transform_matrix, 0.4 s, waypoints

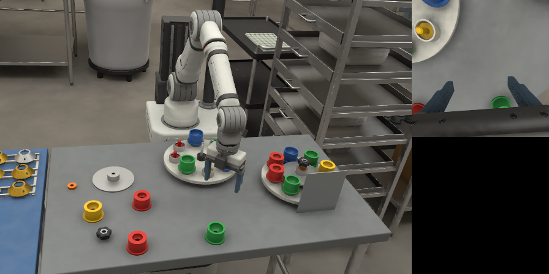R 628 32 103, 0 0 -100, 65 76 0, 94. Base. Camera 1642 -316 912, -82 23 -52, 21 97 10
matrix: -0.759 0.651 -0.003 0.628 0.651 0.759 -0.001 0.032 0.002 -0.003 -1.000 0.103; gripper: 0.094
base: 0.000 0.000 0.000

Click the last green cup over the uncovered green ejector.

matrix: -0.867 0.499 0.004 0.755 0.499 0.867 -0.001 -0.012 -0.004 0.002 -1.000 0.060
